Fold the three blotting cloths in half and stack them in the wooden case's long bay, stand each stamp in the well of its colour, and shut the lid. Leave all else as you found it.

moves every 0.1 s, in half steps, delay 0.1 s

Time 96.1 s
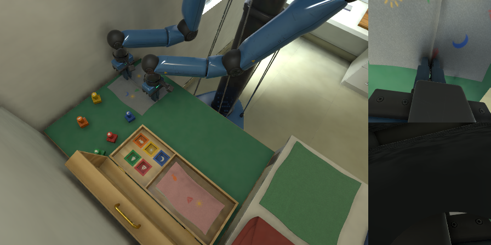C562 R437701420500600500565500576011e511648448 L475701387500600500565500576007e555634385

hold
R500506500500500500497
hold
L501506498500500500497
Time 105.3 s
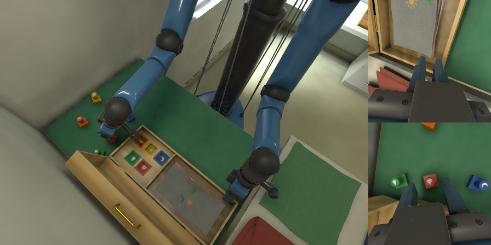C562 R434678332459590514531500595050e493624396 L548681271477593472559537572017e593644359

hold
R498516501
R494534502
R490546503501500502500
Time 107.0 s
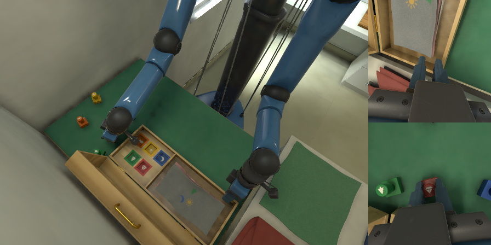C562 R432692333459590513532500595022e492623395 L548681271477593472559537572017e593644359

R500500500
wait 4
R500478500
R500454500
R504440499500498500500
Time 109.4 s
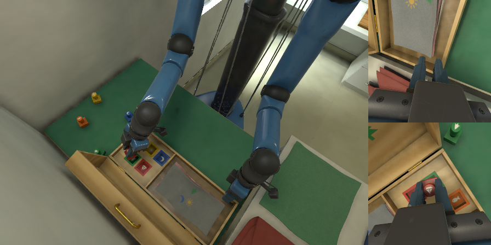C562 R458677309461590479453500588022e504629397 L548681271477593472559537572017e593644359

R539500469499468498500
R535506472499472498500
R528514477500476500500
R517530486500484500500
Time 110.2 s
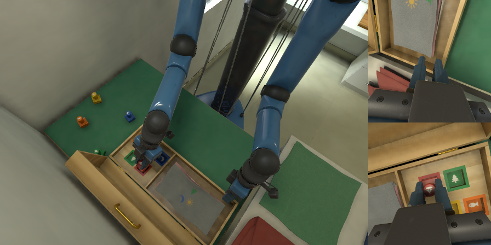C562 R469685300470590469429500570022e506628396 L548681271477593472559537572017e593644359

R501498502
hold
R500504500
R500508500
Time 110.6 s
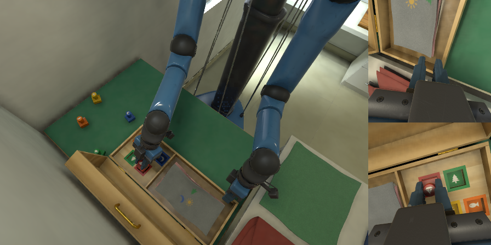C562 R469685300470590469429500570022e506628396 L548681271477593472559537572017e593644359

R500508500
R500508500
R500508500
R500508500
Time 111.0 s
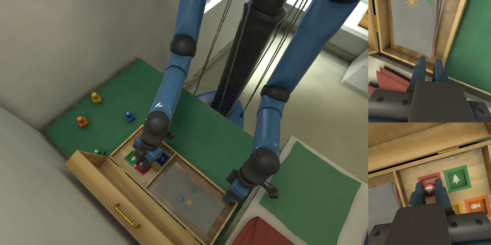C562 R469687300470590469429500570022e506628395 L548681271477593472559537572017e593644359

R500508500
R500508500
R500510500
R501510502
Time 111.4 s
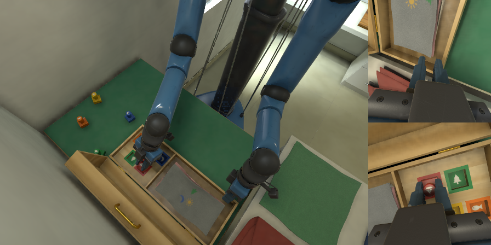C562 R469689300470590469429500570022e506628395 L548681271477593472559537572017e593644359

hold
hold
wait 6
R501502502500500500510
hold
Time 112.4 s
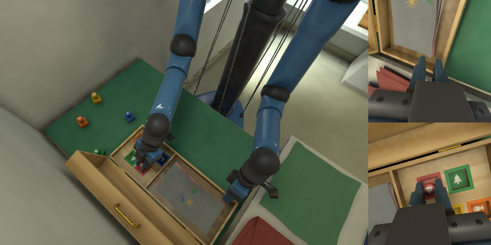C562 R469690300470590469429500570022e506628395 L548681271477593472559537572017e593644359

hold
hold
hold
hold
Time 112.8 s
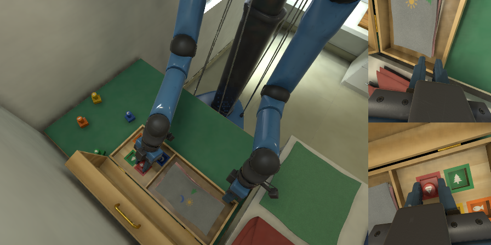C562 R469690300470590469429500570032e506628395 L548681271477593472559537572017e593644359

R499486498
R500464500
R494444502500498500506
R481430508500496500500
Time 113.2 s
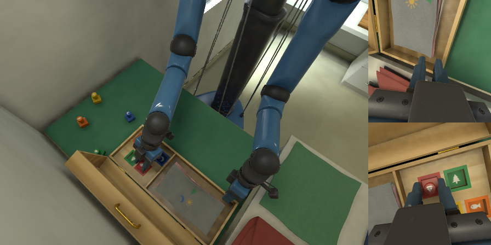C562 R469685300470590469428500570037e506628396 L548681271477593472559537572017e593644359

R462424514502492499500
R441430520504490499500
R425448523503486497500
R414470526501484498500
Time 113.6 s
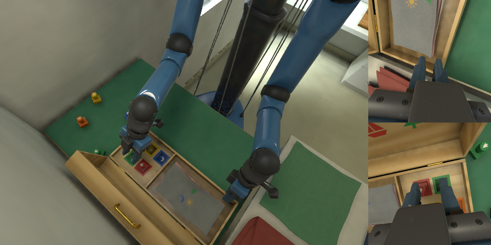C562 R459670304472591468424500565038e503628397 L548681271477593472559537572017e593644359

R407488531500484500500
R406498533500484500500
R411514529498484501500
R416534526499484502500
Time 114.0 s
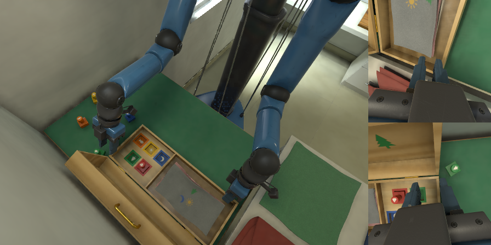C562 R438668310477591465416500555038e492627399 L548681271477593472559537572017e593644359

R432546523499488502500
R449542518499492502500
R468530512498494501500
R487512504498498501500
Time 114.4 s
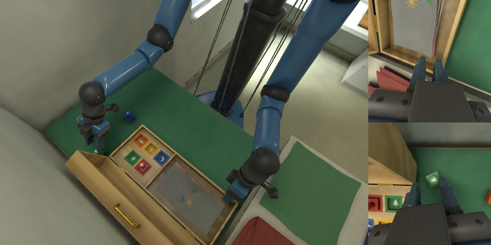C562 R425677315480590462412500547038e485625402 L548681271477593472559537572017e593644359

hold
hold
hold
hold
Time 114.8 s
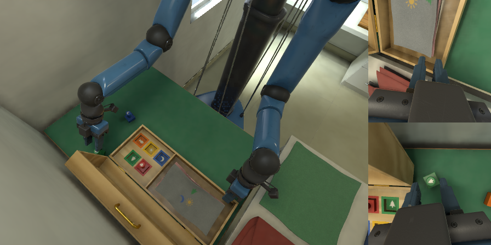C562 R424678315480590461412500547038e484624402 L548681271477593472559537572017e593644359

R499512498
R496524495
R496536493
R495542491
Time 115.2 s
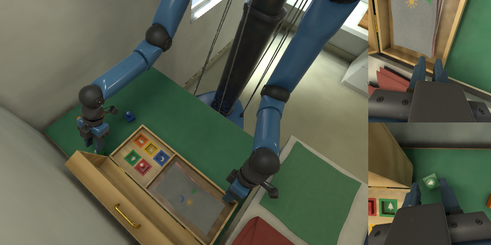C562 R423681314479590461412500547038e483624401 L548681271477593471559537572017e593644359

R496538493
R496530495
R499526498
R500520500
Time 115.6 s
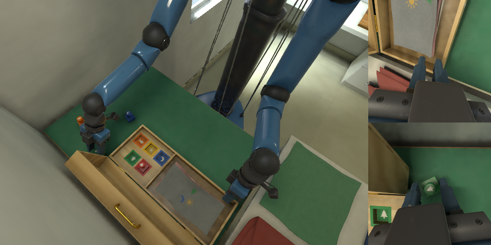C562 R423690313480590462412500547038e481620398 L548681271477593472559537572017e593644359

R500510500
hold
hold
R501500502500500500462
hold
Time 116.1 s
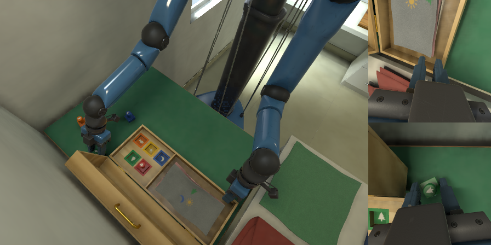C562 R422692313479590461412500547038e481619398 L548681271477593472559537572017e593644359

hold
hold
hold
hold
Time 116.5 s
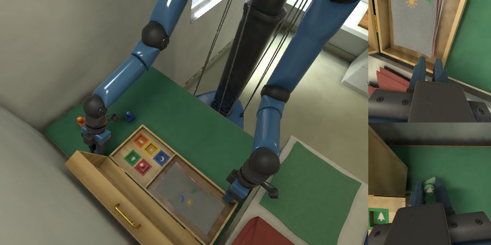C562 R422692313480590461412500547022e481619398 L548681271477593472559537572017e593644359

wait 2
R500478500
R502454499500502500500
R506438505
R512436513500506500500
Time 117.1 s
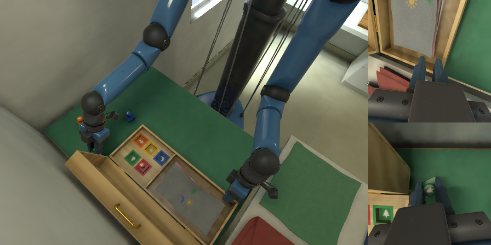C562 R423685313479590462412500548022e482621399 L548681271477593472559537572017e593644359

R533454532500516500500
R555476544500524500500
R573494526500528500500
R579500499502532499500
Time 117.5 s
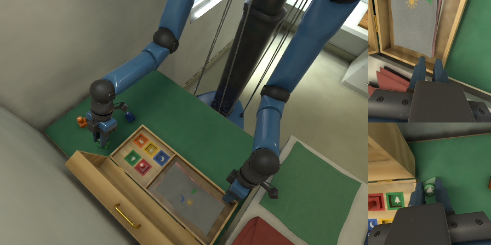C562 R431677320474590464419500559022e489630406 L548681271477593472559537572017e593644359

R584500474502534499500
R586502459500532500500
R579508457500528500500
R566514463500524500500
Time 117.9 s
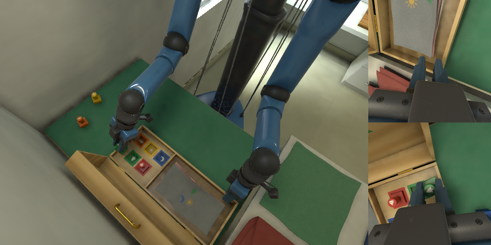C562 R450677313466590472436500577022e499632404 L548681271477593472559537572017e593644359

R539530478499514498500 L501498502
R515542493
R502530499
hold
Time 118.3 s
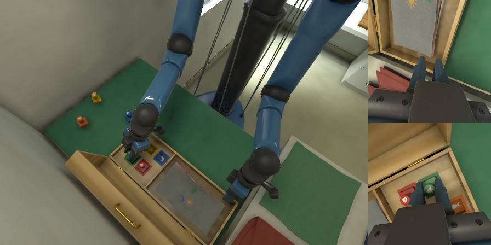C562 R457684309464590476443500582022e503630399 L548681271477593471559537572017e593644359

hold
hold
hold
R499502502
R499506502499500502500
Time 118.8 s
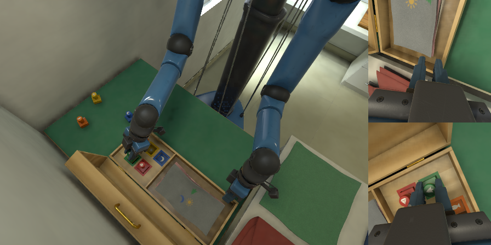C562 R457685309465590475443500582022e503630399 L548681271477593472559537572017e593644359

R499508502
R501508502
R501510502
R501510502
